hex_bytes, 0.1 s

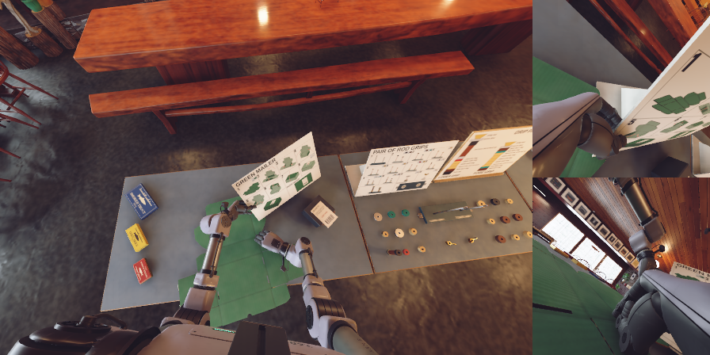R -46 957 41, -64 70 30, -63 -71 31, 0, tips 21 44 81, 21 49 125, 5 43 74, -11 40 66, -27 38 59. L -58 846 186, 95 29 10, 29 -71 -65, 0, tips 12 -46 122, 21 -58 124, 5 -62 125, -12 -64 122, -30 -58 109. Base. Head 8 68. Camera 1766, 0 93 37, 100 0 0

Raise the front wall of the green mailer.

800800800800800800FFF8008008008007FD7F2800800800800800800800800800800800800800800800FFF7E28048018008008008008008007FF7EE80D800800800800800800800800
